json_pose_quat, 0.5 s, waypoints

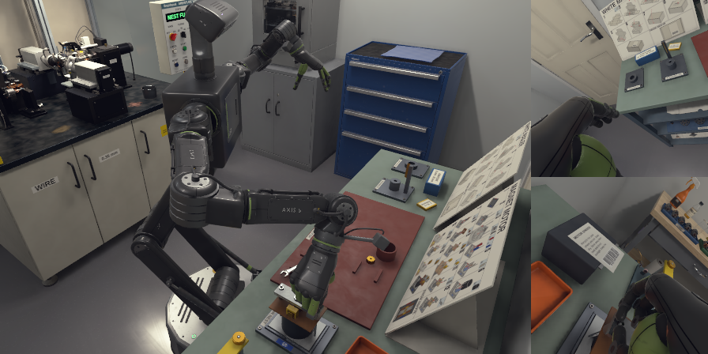R 396 -550 109, 0 0 -100, -41 -91 0, 0, tips 16 35 106, 20 55 108, 6 43 67, -10 40 59, -21 40 53. L 333 302 306, 0 0 -100, -100 0 0, 96, tips 15 12 123, 21 -106 124, 4 -106 125, -13 -107 122, -28 -104 102. Base. Camera 376 -1083 775, -13 84 -53, 99 15 -1
{"right": {"position": [0.396, -0.550, 0.109], "rotation": [0.000, 0.977, -0.211, 0.002], "gripper": 0.000, "thumb": [0.016, 0.035, 0.106], "index": [0.020, 0.055, 0.108], "middle": [0.006, 0.043, 0.067], "ring": [-0.010, 0.040, 0.059], "little": [-0.021, 0.040, 0.053]}, "left": {"position": [0.333, 0.302, 0.306], "rotation": [0.001, 0.708, -0.707, -0.001], "gripper": 0.096, "thumb": [0.015, 0.012, 0.123], "index": [0.021, -0.106, 0.124], "middle": [0.004, -0.106, 0.125], "ring": [-0.013, -0.107, 0.122], "little": [-0.028, -0.104, 0.102]}, "base": [0.000, 0.000, 0.000]}

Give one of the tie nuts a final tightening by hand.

{"right": {"position": [0.396, -0.549, 0.107], "rotation": [0.000, 0.929, -0.370, 0.000], "thumb": [0.021, 0.057, 0.092], "index": [0.023, 0.035, 0.092], "middle": [0.006, 0.044, 0.063], "ring": [-0.010, 0.042, 0.056], "little": [-0.021, 0.041, 0.052]}}
